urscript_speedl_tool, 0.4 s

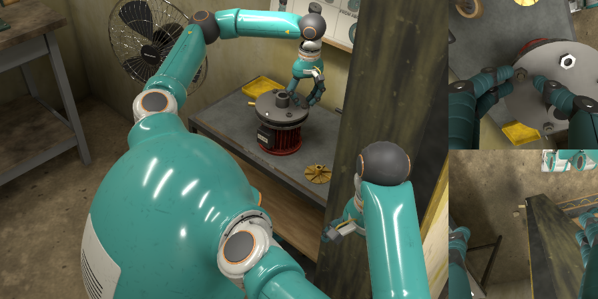R 218 723 509, 0 100 0, -53 0 85, 126, tips 0 -75 146, 12 74 147, -12 74 147. L 212 837 1155, -1 100 -1, -96 -1 -28, 23, tips 0 20 145, 12 -19 147, -12 -20 147. Base. Camera 1024, -2 66 75, 100 3 0

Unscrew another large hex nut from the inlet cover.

speedl(in_tool([0.000, 0.000, 0.000, 0.00, 0.00, 0.00]), a=5) # right
rq_move(0) # right
set_thumb([0.000, 0.000, 0.000]) # right
set_index([0.000, 0.000, 0.000]) # right
set_middle([0.000, 0.000, 0.000]) # right
speedl(in_tool([0.000, 0.000, 0.027, 0.00, -0.01, 0.04]), a=5) # left
rq_move(230) # left
set_thumb([0.000, -0.009, 0.000]) # left
set_index([0.000, 0.014, -0.001]) # left
set_middle([0.000, 0.017, -0.001]) # left
set_base([0.000, 0.000, 0.000])
